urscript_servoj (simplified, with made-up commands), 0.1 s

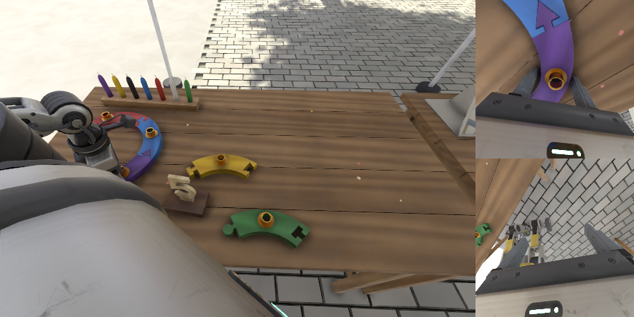R joints -6 104 30 121 -65 103 -142, 306 -351 287, 0 0 -100, 0 -100 0, 110. L joints 91 128 -119 129 -109 69 -13, 147 463 13, 0 0 -100, -31 -95 0, 66. Torso joints 390. Base. Head 37 52. Camera 100 46 457, 49 38 -78, 61 -80 0
right: servoj([-0.0996, 1.8091, 0.5308, 2.1089, -1.1377, 1.7989, -2.4759])
right: rq_move(0)
left: servoj([1.5874, 2.2408, -2.0760, 2.2572, -1.9065, 1.2015, -0.2290])
left: rq_move(103)
set_torso([0.390])
set_base([0.000, 0.000, 0.0000])
set_head([0.6508, 0.9027])

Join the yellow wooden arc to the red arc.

left: servoj([1.5847, 2.2455, -2.0631, 2.2624, -1.8990, 1.2096, -0.2316])
